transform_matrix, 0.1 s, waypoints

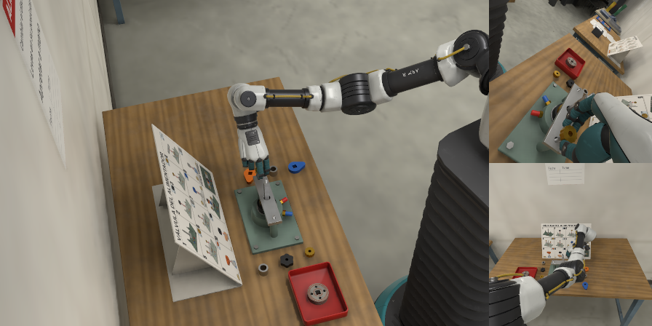R 492 -437 134, 0 0 -100, 22 98 0, 17, tips 14 33 124, 24 65 125, 5 65 124, -10 42 56, -22 42 51. Base. Camera 1062 681 1562, -28 -61 -74, -88 48 -5
matrix: -0.975 0.221 0.001 0.492 0.221 0.975 0.001 -0.437 -0.001 0.001 -1.000 0.134; gripper: 0.017; thumb: 0.014 0.033 0.124; index: 0.024 0.065 0.125; middle: 0.005 0.065 0.124; ring: -0.010 0.042 0.056; little: -0.022 0.042 0.051
base: 0.000 0.000 0.000

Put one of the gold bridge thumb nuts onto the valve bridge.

matrix: -0.978 0.207 0.006 0.492 0.207 0.978 -0.004 -0.439 -0.007 -0.003 -1.000 0.118; gripper: 0.003; thumb: 0.016 0.059 0.113; index: 0.022 0.050 0.120; middle: 0.005 0.051 0.119; ring: -0.010 0.041 0.057; little: -0.021 0.041 0.052
base: 0.000 0.001 0.000
